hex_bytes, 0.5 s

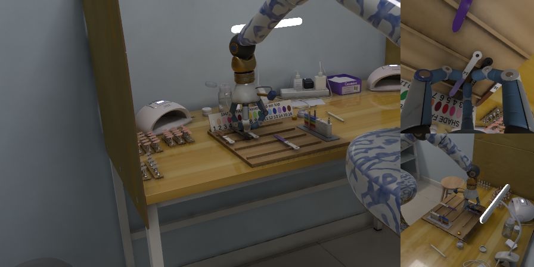R 112 445 1275, 3 100 -1, -94 2 -35, 20, tips 0 -18 133, 15 9 132, -15 10 132. Base. Camera 477, -2 33 94, 100 8 0

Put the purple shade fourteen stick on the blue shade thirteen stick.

7FB80885D800800800DBA800800800800800800800800800800800800
